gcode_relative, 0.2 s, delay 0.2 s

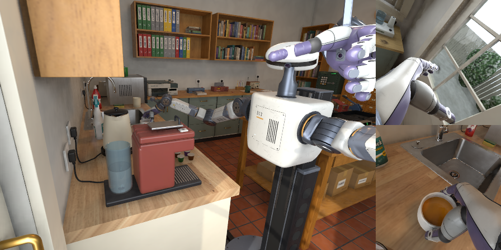R 480 -718 51, 37 17 -91, 40 -91 0, 80, tips 14 3 124, 21 98 126, 4 97 125, -12 94 122, -27 92 108. L 520 410 486, 96 -12 -25, -11 -99 4, 96, tips 15 12 123, 21 -106 124, 4 -106 125, -13 -107 122, -28 -104 102. Base. Camera 770 593 478, -40 -86 -31, -91 41 3

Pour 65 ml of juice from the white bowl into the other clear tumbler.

T1 G91 G1 X-0.3 Y2.3 Z33.3 A-0.9 B1.1 C2.5 S65.5
